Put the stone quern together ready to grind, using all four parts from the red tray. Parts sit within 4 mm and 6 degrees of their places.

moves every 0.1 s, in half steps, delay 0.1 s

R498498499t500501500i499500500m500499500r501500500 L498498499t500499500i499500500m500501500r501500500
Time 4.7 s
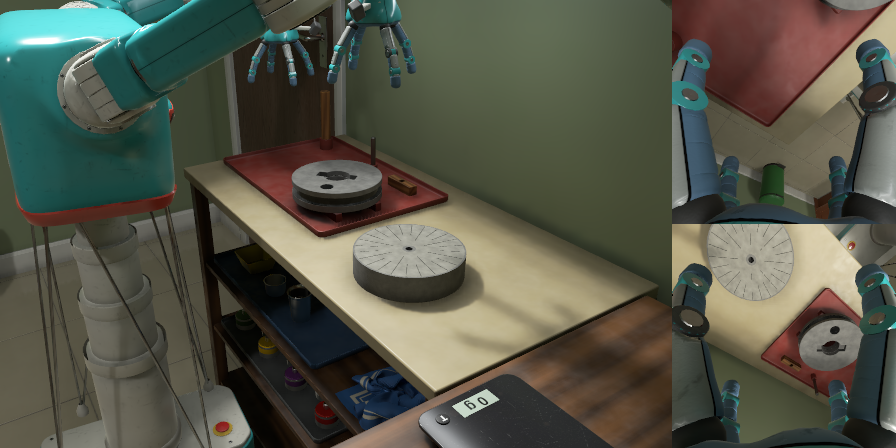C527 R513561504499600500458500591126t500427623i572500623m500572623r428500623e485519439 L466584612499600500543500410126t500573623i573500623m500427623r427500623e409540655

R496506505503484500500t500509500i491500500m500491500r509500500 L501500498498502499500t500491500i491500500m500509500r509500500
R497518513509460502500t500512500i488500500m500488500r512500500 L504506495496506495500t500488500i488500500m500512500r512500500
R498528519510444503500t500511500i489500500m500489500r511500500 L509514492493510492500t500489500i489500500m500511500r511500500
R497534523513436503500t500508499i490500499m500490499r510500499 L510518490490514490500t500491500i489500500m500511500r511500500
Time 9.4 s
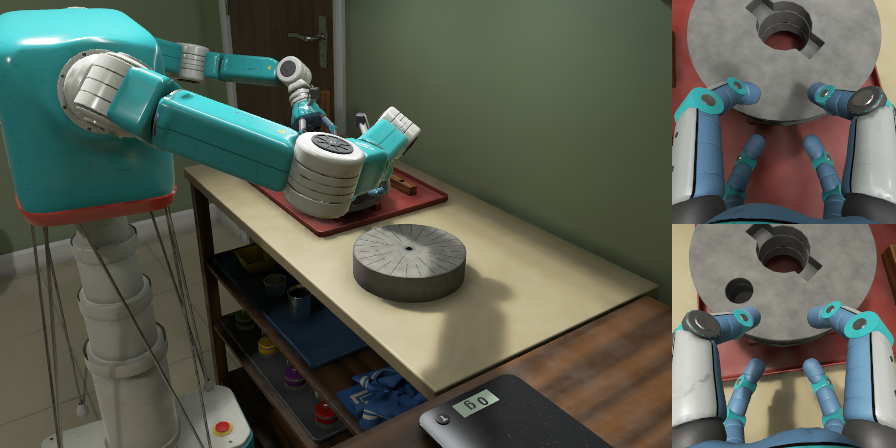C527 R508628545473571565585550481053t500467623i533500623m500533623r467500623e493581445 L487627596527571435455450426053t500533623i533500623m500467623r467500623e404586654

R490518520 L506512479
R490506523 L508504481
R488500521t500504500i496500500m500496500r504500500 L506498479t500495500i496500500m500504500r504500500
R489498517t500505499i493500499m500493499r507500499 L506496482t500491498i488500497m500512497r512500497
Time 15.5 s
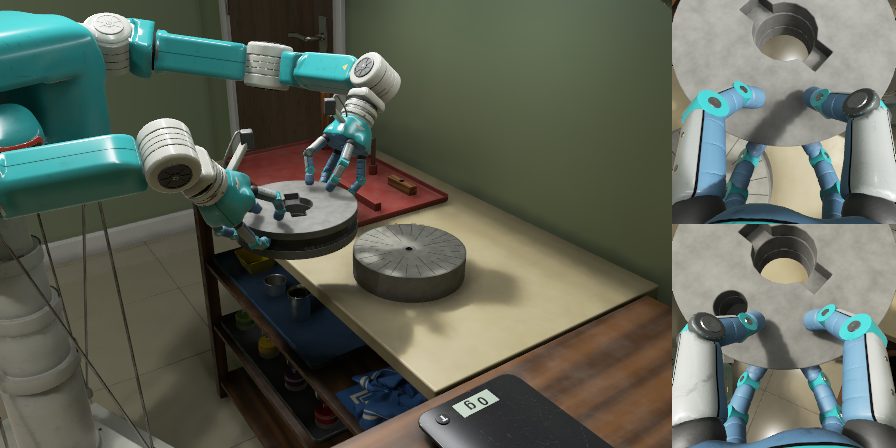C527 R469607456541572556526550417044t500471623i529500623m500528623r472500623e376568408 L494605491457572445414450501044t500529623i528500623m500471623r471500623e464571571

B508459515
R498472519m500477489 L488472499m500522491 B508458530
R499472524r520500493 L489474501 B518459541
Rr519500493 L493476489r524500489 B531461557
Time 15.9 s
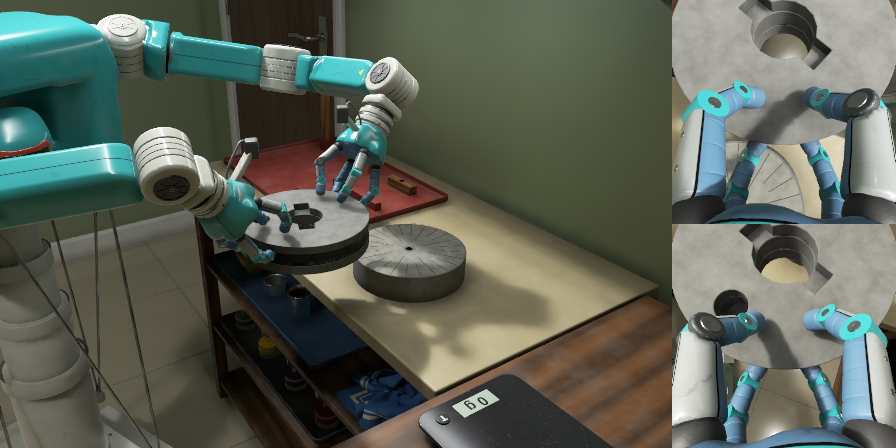C527 R471607448543572554523550416044t500471623i529500623m500528623r472500623e377568404 L498605483456572446414450504043t500529623i528500623m500472623r473500623e472571564

R510480510m500477490 L497482488 B542463573
Rr519500493 L496478495r523500489 B550467582
L492474497496500499500m500520492 B554471584
Rr518500493 B554474582
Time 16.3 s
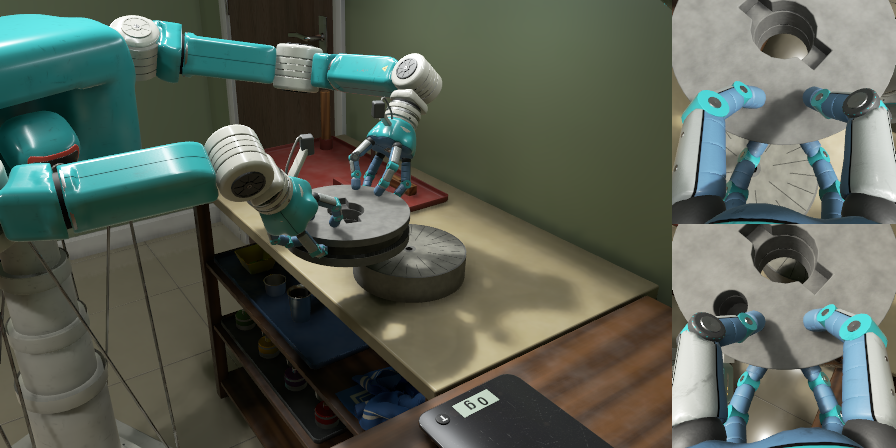C527 R492607454536572559532550419044t500471623i529500623m500528623r472500623e404568398 L515605491463572441414450493043t500529623i528500623m500472623r473500623e478571568

R499472512502498497500m500478490 L490474490 B551478577
Lr522500489 B544481569
B533483559
Lm500519493r522500490 B520485545
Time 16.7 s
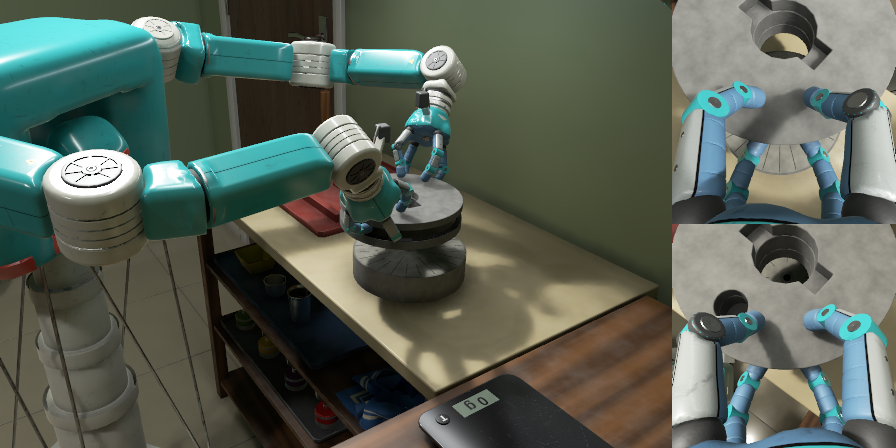C527 R517607464526572564545550426044t500471623i529500623m500528623r472500623e438568396 L534605505473572436416450479043t500529623i528500623m500472623r473500623e485571576

Rm500478491r517500494 L487470487r521500490
hold
R491472515 L489472491
Rm500478491r516500494 Lm500518493
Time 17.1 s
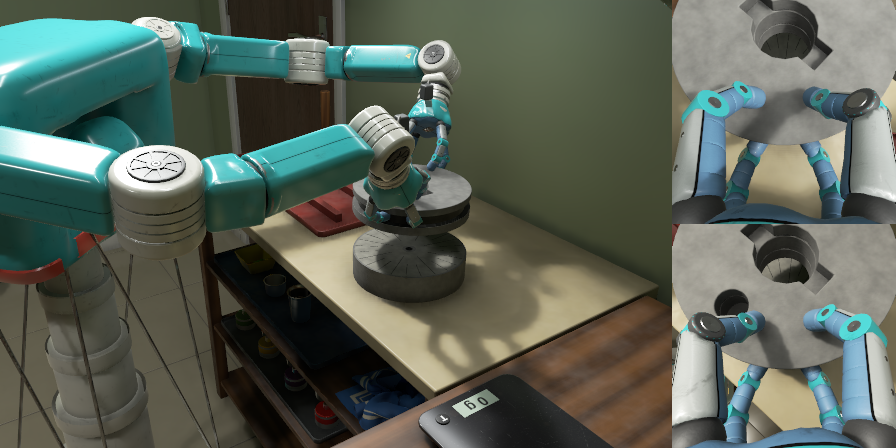C527 R522606474521572566551549430044t500471623i529500623m500528623r473500623e450568398 L535605516478572434418450472043t500529623i528500623m500472623r473500623e481571582

Lr520500491
Rm500479491
Rr515500494
Lm500517493
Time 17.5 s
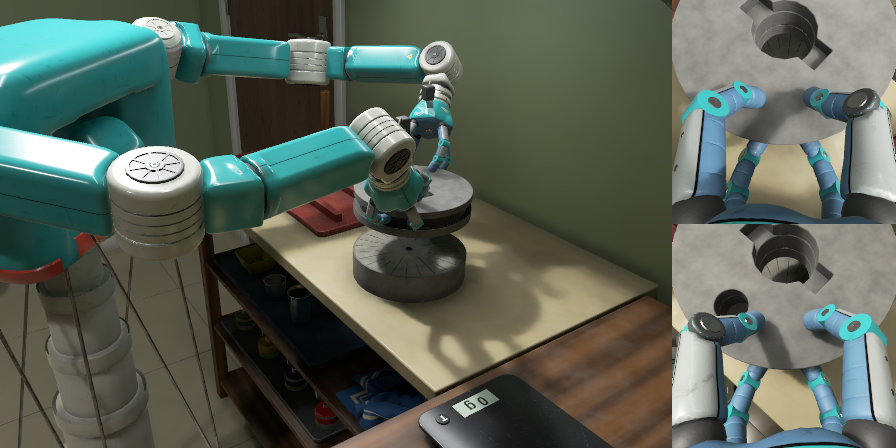C527 R522607472521572566551550429044t500471623i529500623m500528623r472500623e450568398 L536605514478572434418450473043t500529623i528500623m500472623r473500623e481571581

hold
Lr519500491
Lr519500492 B500500500
Rr514500494 Lm500516494
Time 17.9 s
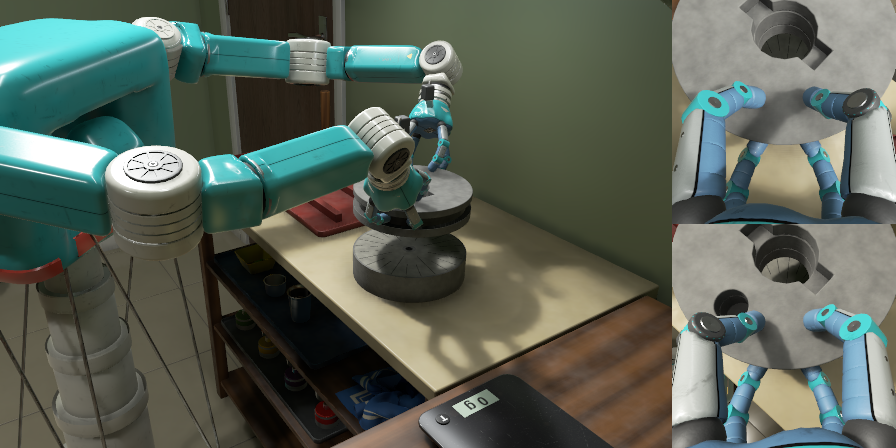C527 R522607472521572566551550429044t500471623i529500623m500528623r472500623e449568398 L536605514478572434418450473043t500529623i528500623m500472623r473500623e482571581

Lr518500492
hold
Rm500480492r513500495
R495472514
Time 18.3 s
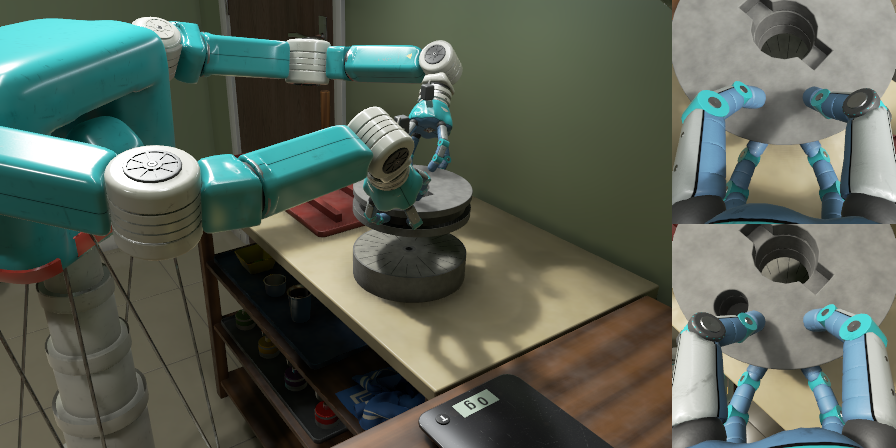C527 R522607472521572566550550429044t500471623i529500623m500528623r472500623e449568398 L536605514478572434418450473043t500529623i528500623m500472623r473500623e482571581

R495478514 L493480489m500515494r517500493
R496492515 L492494491
R496512515 L492512491
R496530515 L493530489
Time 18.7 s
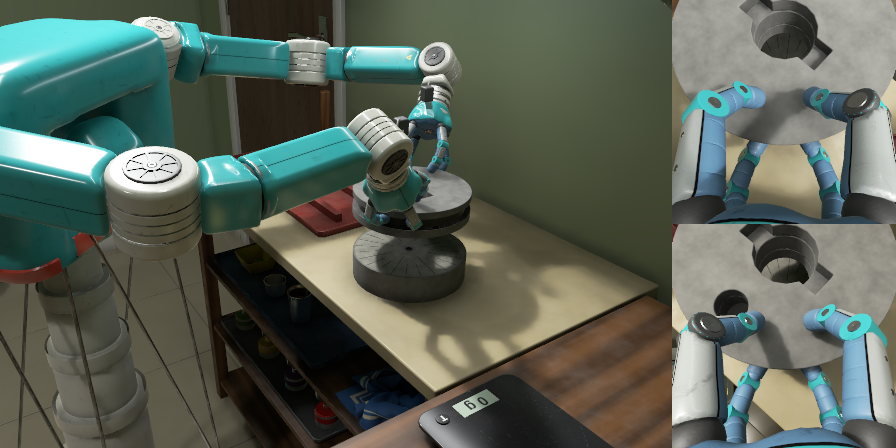C527 R522608472521572566551549429044t500471623i529500623m500528623r472500623e449569398 L535606514478572434418450473043t500529623i528500623m500472623r473500623e481572581

R497536513r512500496 L493536489r516500493
R497526513 L493528489
R497508513m500481492 L493510489m500514495
R495490514 L494492488r515500494
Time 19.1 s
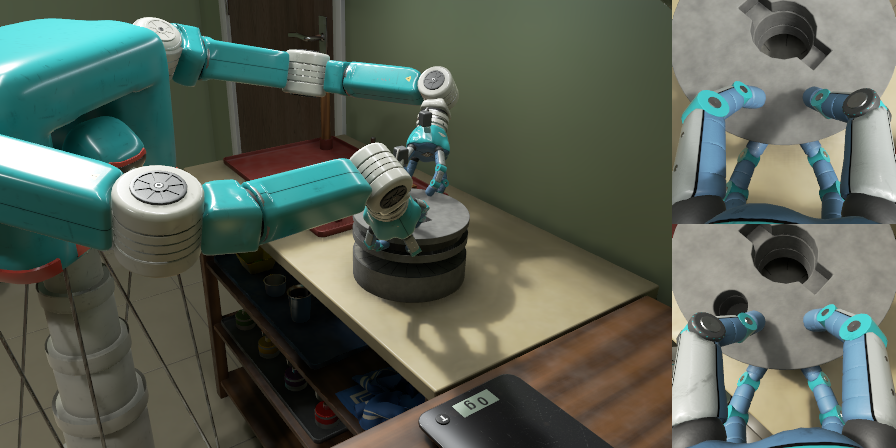C527 R522620473521572566551550429044t500471623i529500623m500528623r472500623e449575400 L535618514478572434418450473043t500529623i528500623m500472623r473500623e481577580

Rr512500496
hold
Lr515500494
R497476510r511500496 L494476488
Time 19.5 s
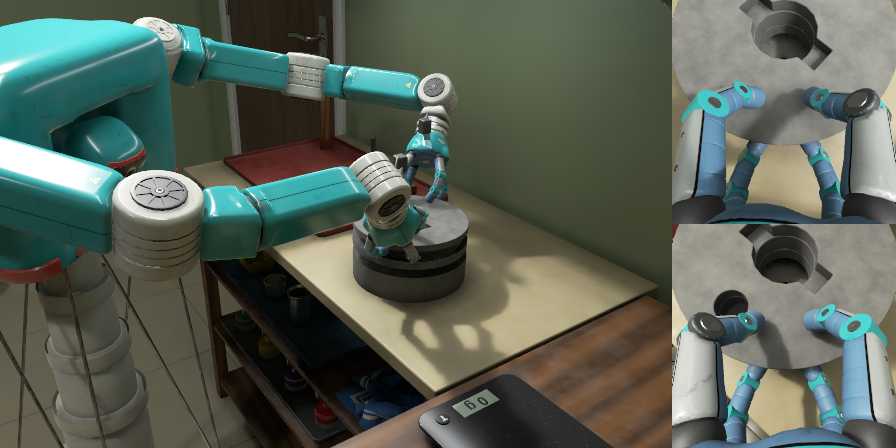C527 R522622473521572566551550429044t500471623i529500623m500528623r472500623e448576401 L535620514478572434418450473043t500529623i528500623m500472623r472500623e480578580

R500484510 L495482486m500513495
R500490510 L495490486r514500494
R497490510 L495494486
R497488510m500482493 L494492488r514500495
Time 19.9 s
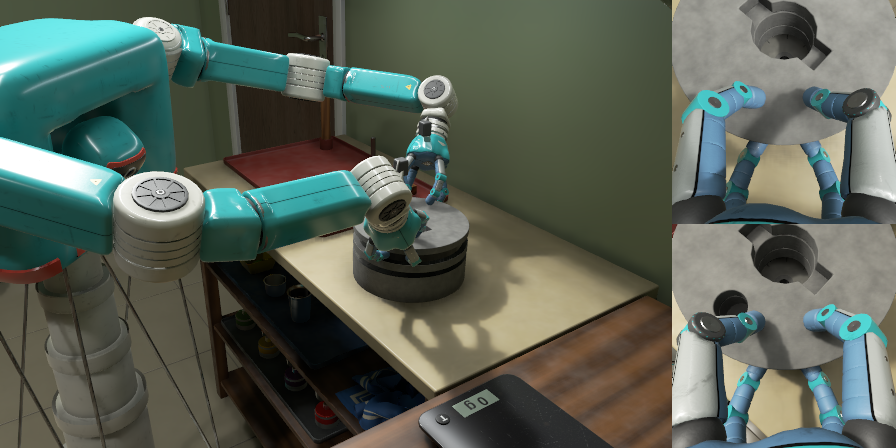C527 R522624473521572566551550429044t500471623i529500623m500528623r472500623e448577401 L536621514478572434418450473044t500529623i528500623m500472623r472500623e480579579

R496490512 L494490488
R496490512 L496490489m500513496r513500495
R497494510 L495494491
R495498509r510500497 L496498492m500512496
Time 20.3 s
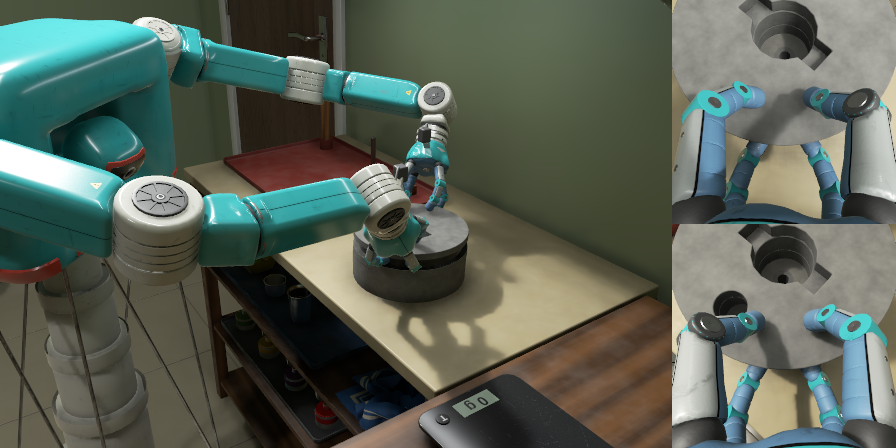C527 R522626472522572566551549429043t500471623i529500623m500528623r472500623e448579402 L536624514478572434418450473043t500529623i528500623m500472622r472500623e480580578

Rr510500497
R497494510m500485495 Lr511500496
Rm500487495r507500498 Lm500509498r510500497
Rm500489496 Lr509500498
